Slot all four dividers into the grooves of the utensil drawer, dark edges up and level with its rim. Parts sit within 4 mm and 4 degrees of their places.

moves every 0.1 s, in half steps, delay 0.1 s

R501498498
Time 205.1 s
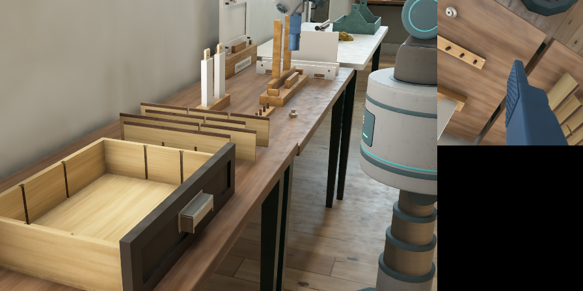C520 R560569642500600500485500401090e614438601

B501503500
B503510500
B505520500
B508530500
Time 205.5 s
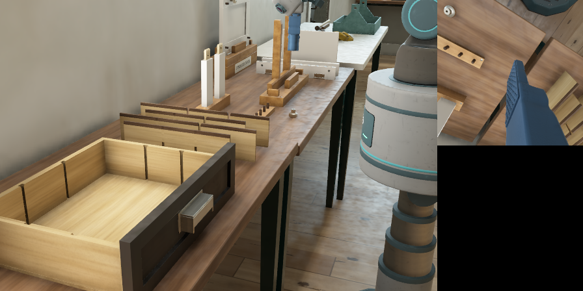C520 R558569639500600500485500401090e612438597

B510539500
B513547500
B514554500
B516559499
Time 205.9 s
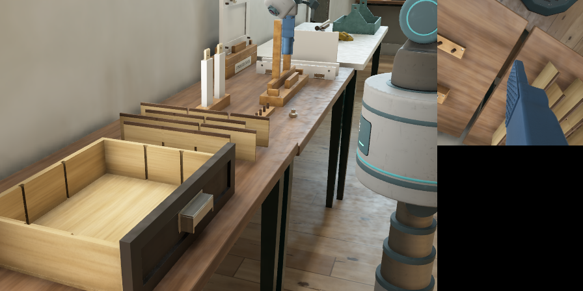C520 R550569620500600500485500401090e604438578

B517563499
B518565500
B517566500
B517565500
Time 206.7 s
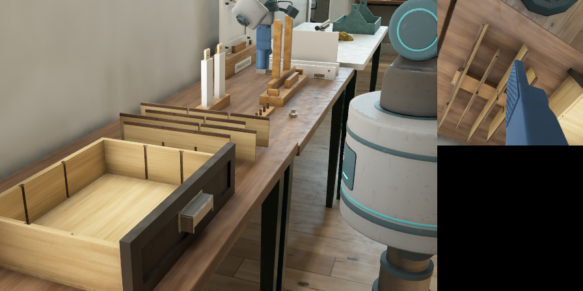C520 R528569569500600501484500401090e582438528

B510538500
B508529500
B506520500
B503510500
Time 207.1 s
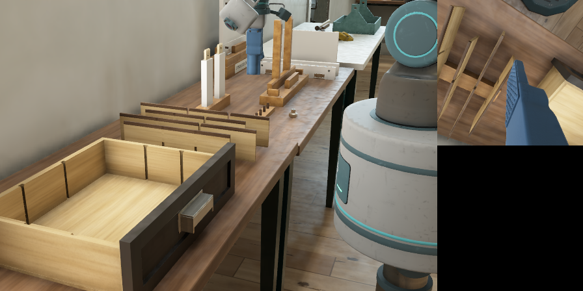C520 R523569556500600501484501401090e576438515

hold
hold
hold
hold
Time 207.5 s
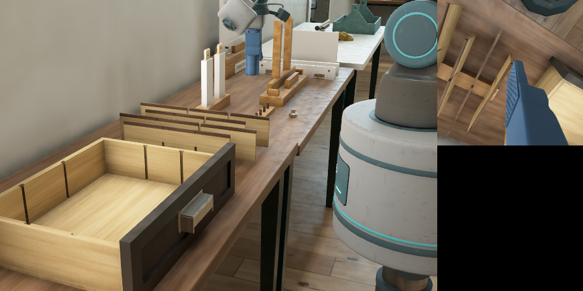C520 R522569556500600500484500401090e576438515

hold
hold
hold
R494494510500500500460
R485490527500502503460
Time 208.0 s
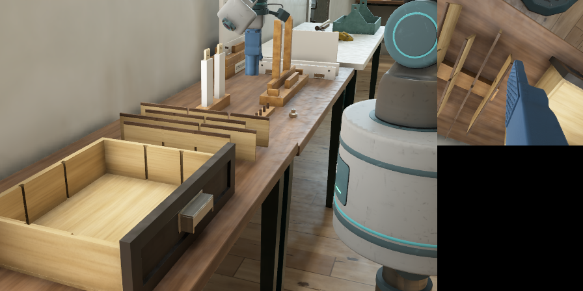C520 R522569556500600500484500401090e575438515

R471486549502506507460
R460482568502508513460
R453478580504512520460
R450476586506514521476
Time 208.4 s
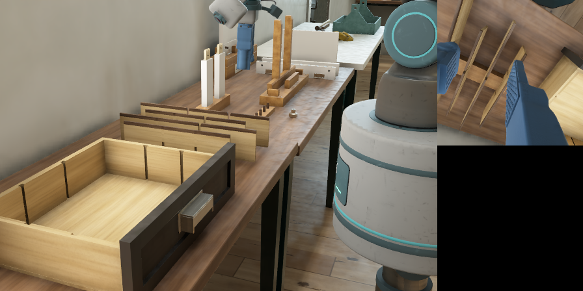C520 R515566569493600501480500402044e573440521

R450476586507514522500
R449476585507514522500
R449474585509516523500
R450476583509514521500
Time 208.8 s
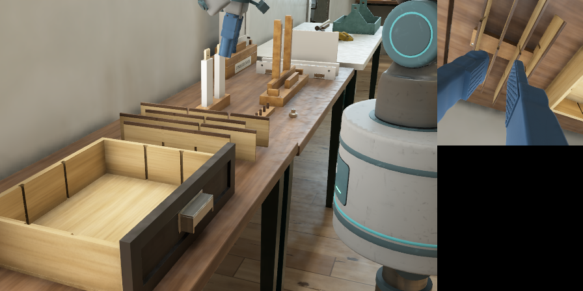C520 R504561588478597507470500405026e570444528

R455478577507510516500
R463480565505506510500
R474486543503504505500
R485492524
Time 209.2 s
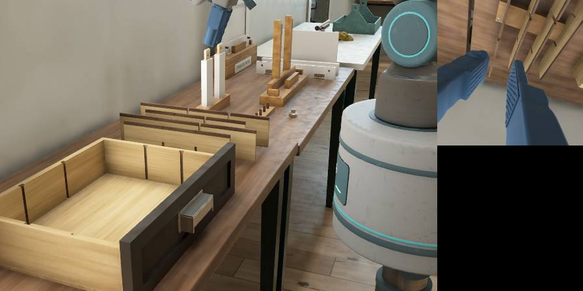C520 R494557604470595512463500407026e567448535

R495494509
hold
hold
hold
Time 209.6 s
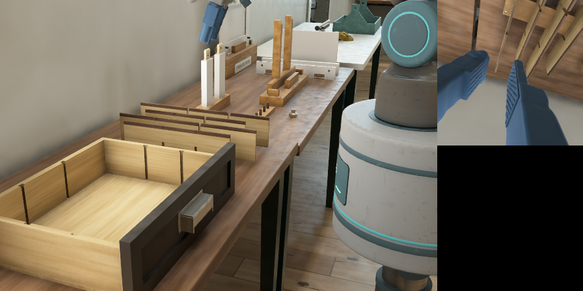C520 R493557606469594512463500407026e566448535

hold
R504496495
hold
hold
R501496496
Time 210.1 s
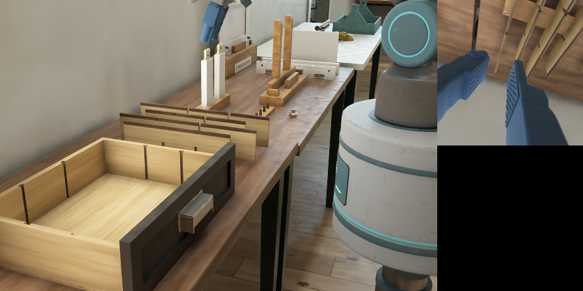C520 R493557605469594513463500407026e566448535

hold
hold
R501500498
R501508498e497514503
R503522497e499528502
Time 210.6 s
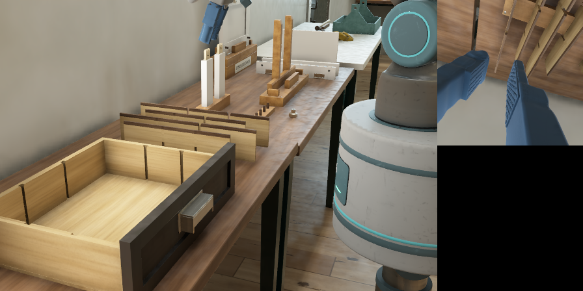C520 R493558605469594513463500407026e566449535

R503534497e499540502
R503542497e496546505
R501552498e494548508
R501548498e495546506
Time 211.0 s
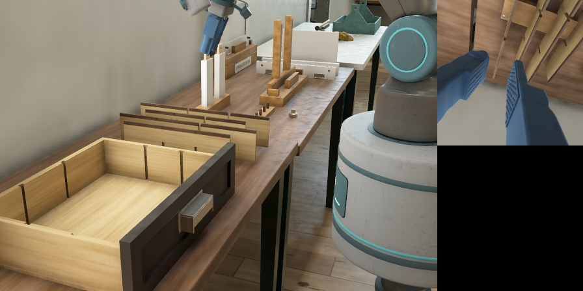C520 R493568605469594512463500407026e566458536

R503540497e497544503
R503536497e499544502
R503538497e497544503
R501536498e497542503
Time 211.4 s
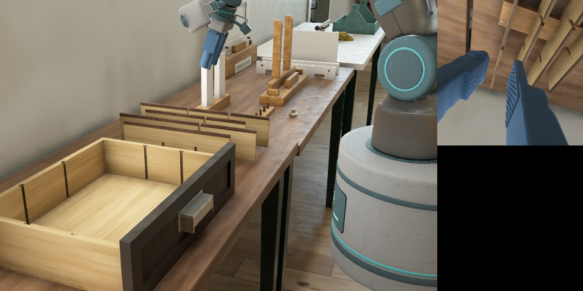C520 R493577605469594512463500407026e566467536

R501536498e497542503
R503536497e499542502
R503536497e499544502
R501540498e497544503
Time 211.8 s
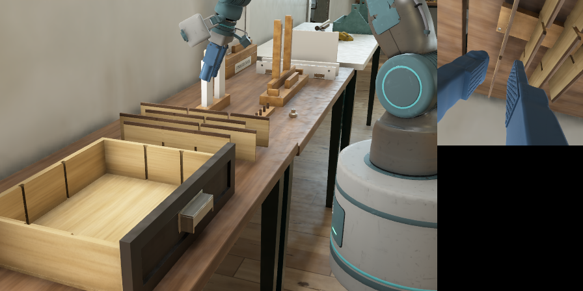C520 R493585605469594512463500407026e566475536

R501538498e497544503
R503538497e499544502
R503534497e500544500
R501528498e501542498
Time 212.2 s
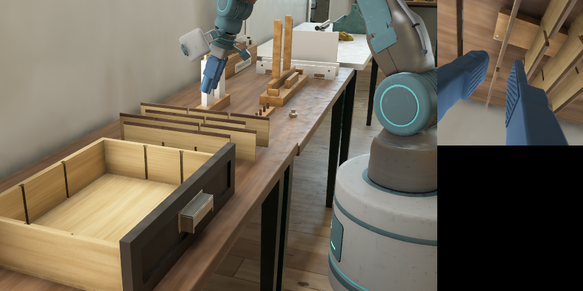C520 R493594605469594512463500407026e566485536

R501514498e500528500
hold
hold
hold
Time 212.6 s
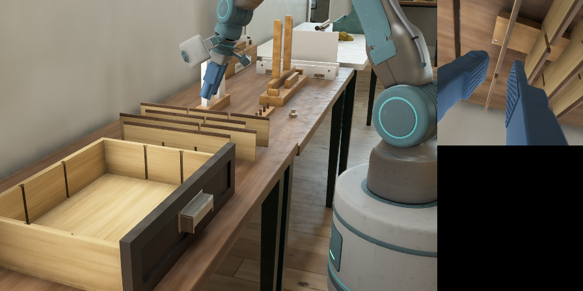C520 R493596605469594513463500407026e567488535

hold
hold
R497512500
R495528503
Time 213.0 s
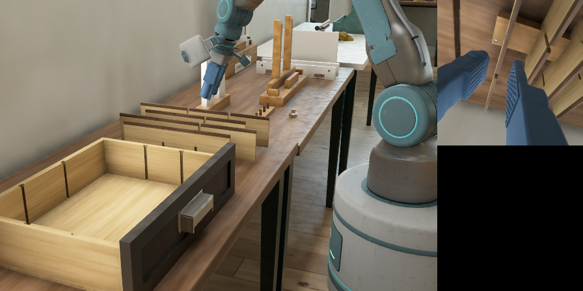C520 R493597605469594513463500407026e566488536

R491548508502502501500
R488556511
R487554510502502501500
R488544508
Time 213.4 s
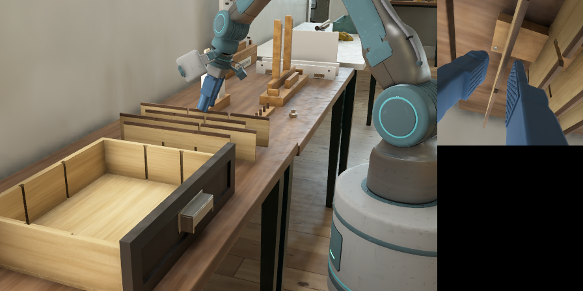C520 R490609608469594513462500408026e561493541

R492530506
R496518505
R500506503
hold
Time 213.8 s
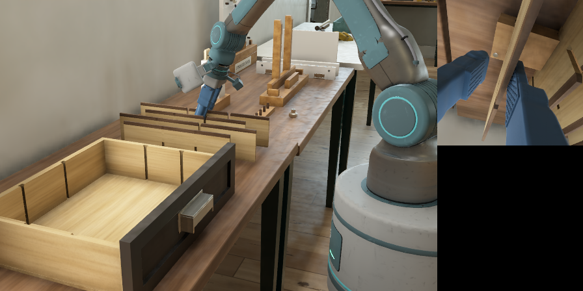C520 R489614609468594514461500408026e559496544

R501498498
R500498497500500500474
hold
hold
hold
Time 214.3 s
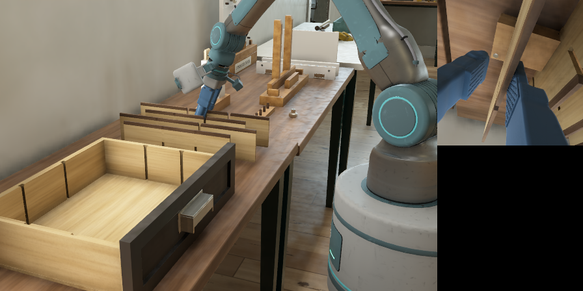C520 R488614609468594513461500408012e558496544

hold
hold
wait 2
R501486498
R501472498
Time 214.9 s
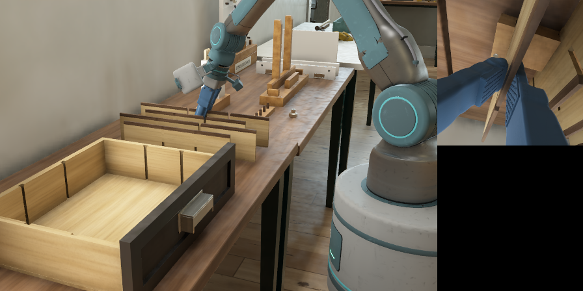C520 R488614610469594514462500408005e559496544

R503450497
R503430497
R501408493
R499396486
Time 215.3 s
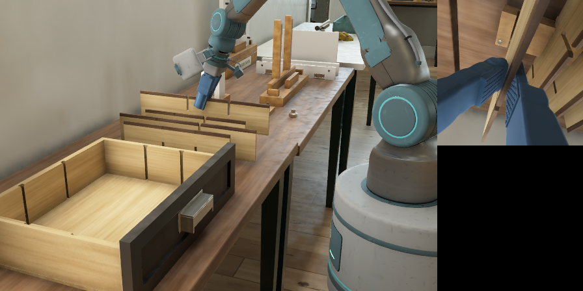C520 R489600609468594514461500408005e563491539

R493398465500504500500
R487412444500510500500
R483434425500520500500
R483454412500528500500
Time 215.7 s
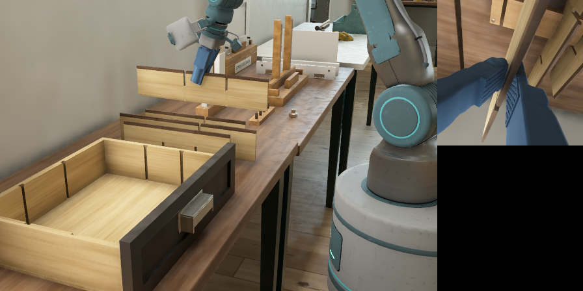C520 R486582598470594516454500411005e568484527

R483470406500532500500
R482482404500534500500
R482492404500536500500
R481496405499538502500
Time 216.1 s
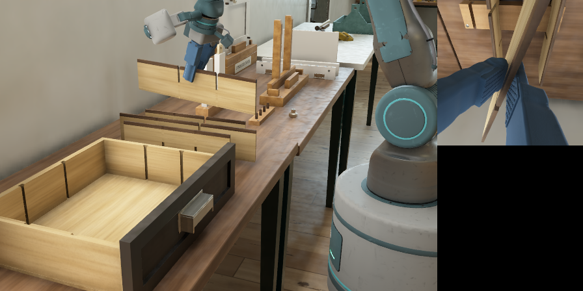C520 R482578578475594524432501426005e570480515

R481496405499538502500
R482496404499536502500
R482496404499536502500
R484498405497536500500
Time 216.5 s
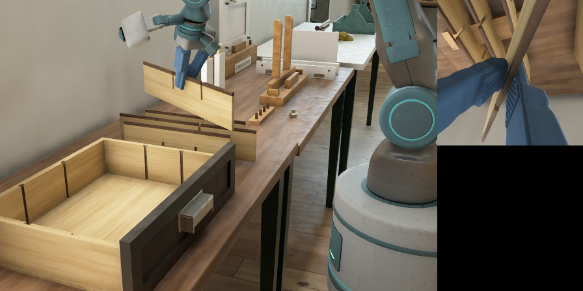C520 R478578558482594530415500448005e570479507

R482498404498536499500
R482498404500536500500
R482496404500536503500
R484496405499536502500
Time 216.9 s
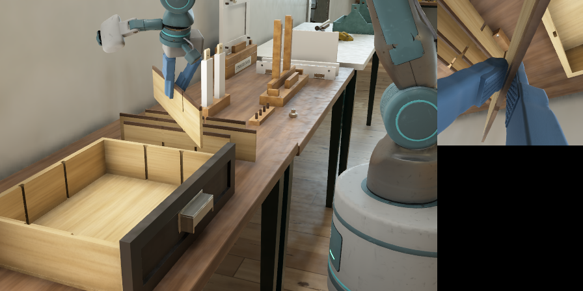C520 R473578537491594534404500473005e565480501

R484498405500536500500
R481498405500536500500
R482498404499536502500
R484498405499538502500
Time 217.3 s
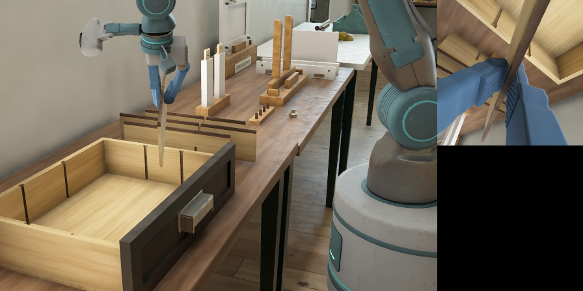C520 R469578517500594535400500501005e558483495

R484498405499536502500
R481500405500536500500
R482504404500534500500
R482512404500532500500
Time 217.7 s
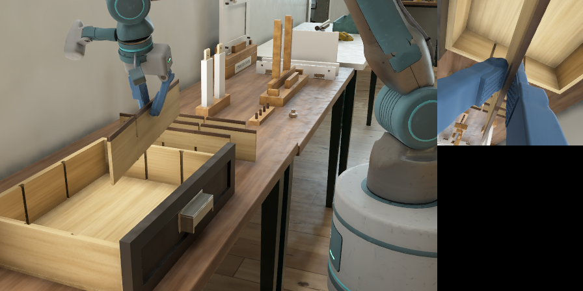C520 R465579496509594534404499528005e548488487

R485520413499522502500
R487528431499512502500
R494528461
R499522483
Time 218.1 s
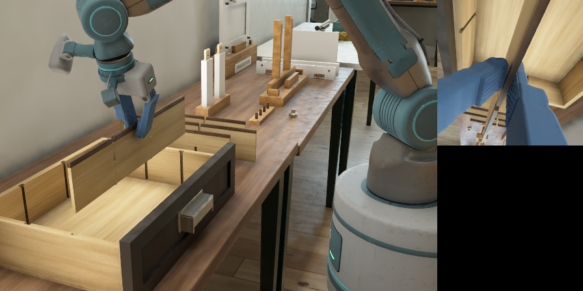C520 R462584480513594533408499539005e541494480

R501512498
hold
hold
hold
hold
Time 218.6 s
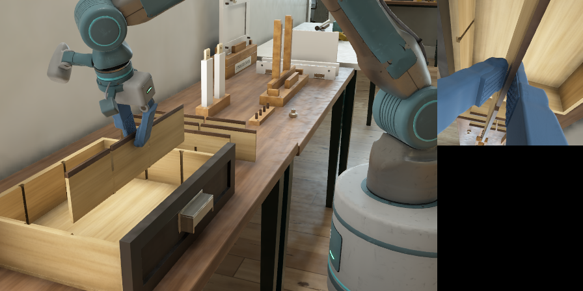C520 R462586480512594532408499539005e541494480

hold
R503496505
hold
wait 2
R502506501
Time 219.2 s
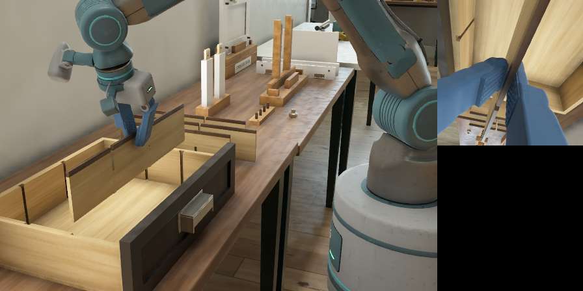C520 R462586480512594532408499539005e541494480

R500516503497498500500
R499524502
R500524503
R502528501
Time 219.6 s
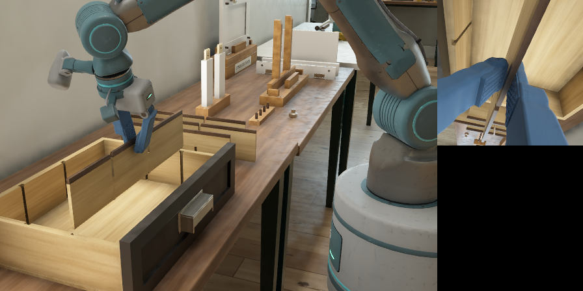C520 R461591480512594531407499538005e539495480

R504530501
R504540501
R502548501
R502554501
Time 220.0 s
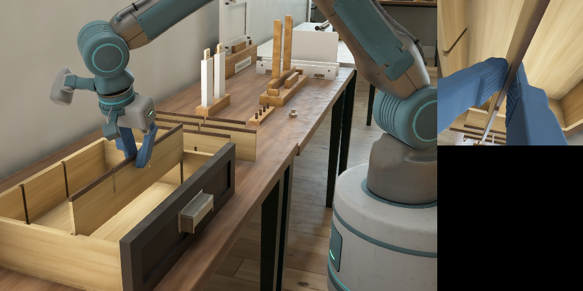C520 R461601480512594531407499538005e536498480

R503554503
R503550503
R504544501499500502500
R503528500
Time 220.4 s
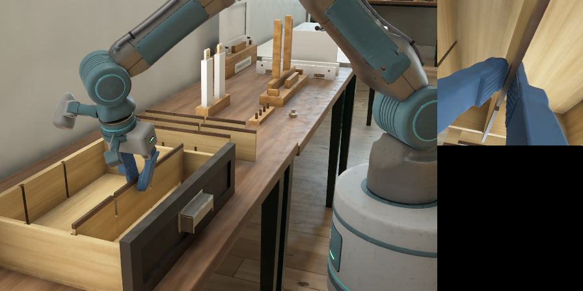C520 R461612480512594531407499538005e532501479

R502514501
R502504501
hold
hold
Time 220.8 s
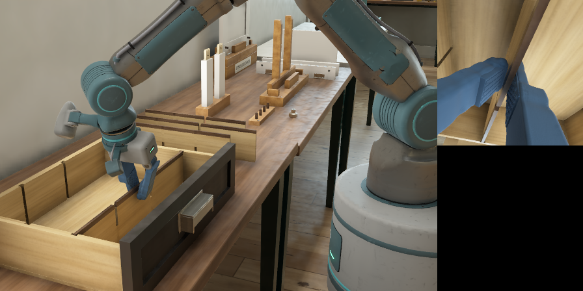C520 R461615480512594531407499538005e532502479

R503496503500500500520
hold
R500496503
R499496502
hold
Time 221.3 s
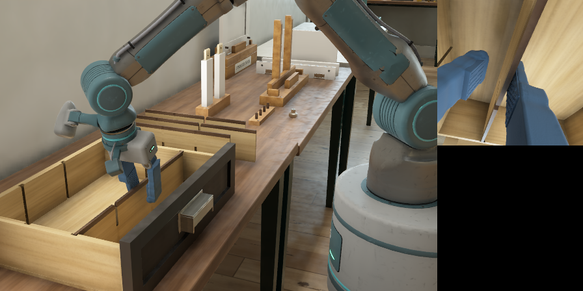C520 R461614481512594531407499538026e531502479

hold
hold
R502482501
R502462504
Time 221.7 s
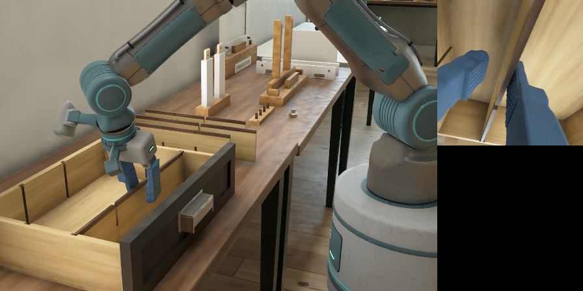C520 R461613481512594531407499538026e532502479

R503432508
R506414518499504502500
R515416544496512502500
R523434569492520503500
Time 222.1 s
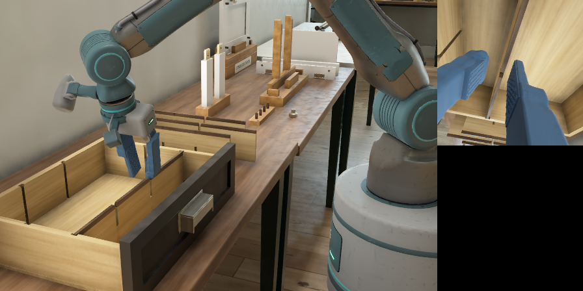C520 R462598485512595529409499541026e538496483

R526458580488528505500
R525474579489534507500
R525488579489536507500
R525492579489534509500
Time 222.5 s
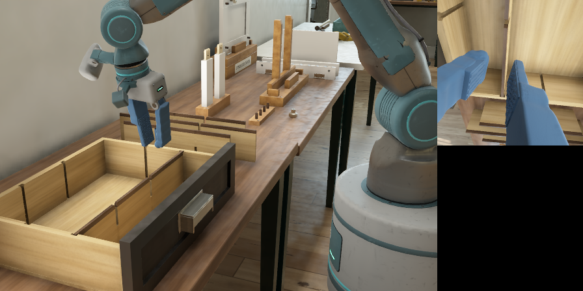C520 R467592502513598518421499561026e545490493

R526496580489534509500
R525496579491534511500
R522498579492534512500
R522498579492534512500
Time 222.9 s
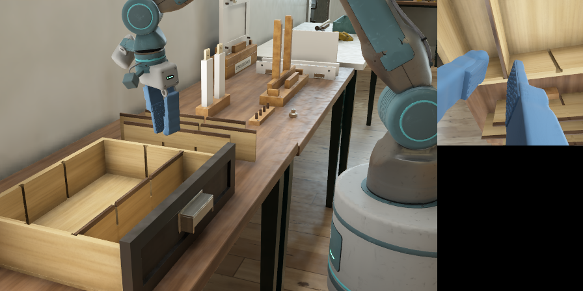C520 R472591519508599507440499580026e551486502

R525498579492534512500
R523498580494536513500
R523498580495534515500
R522498579497534513500
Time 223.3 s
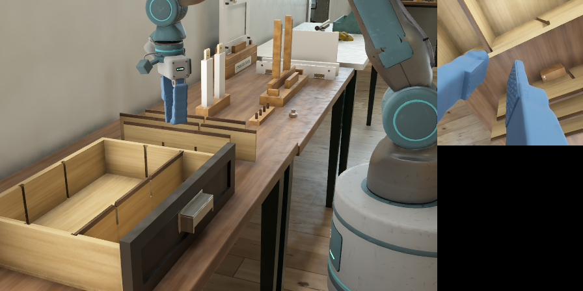C520 R477592537499600500462500593026e557484510

R522496579497534513500
R522496579498534514500
R523498580498534514500
R522498579500534516500
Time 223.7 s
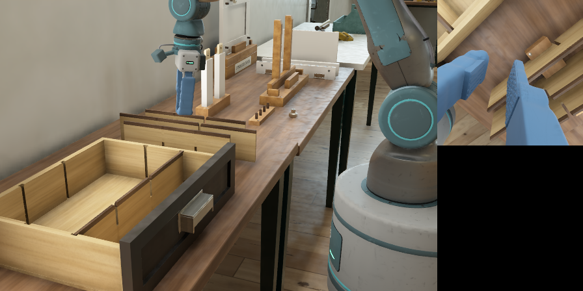C520 R481591554488599499488500599026e562483516

R521498581501534514500
R522496582503534515500
R522498582503536515500
R522500582504536514500
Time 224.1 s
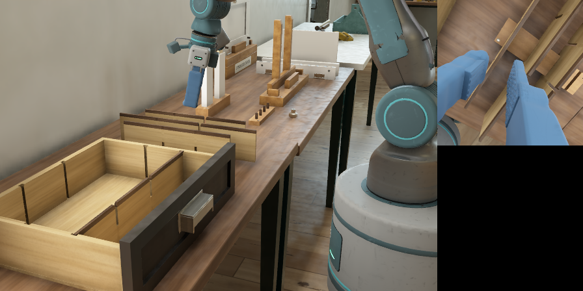C520 R486591573477597503514500599026e567483521

R520508585505534512500
R517514585505532512500
R512526578505524510500
R505536565505514507500
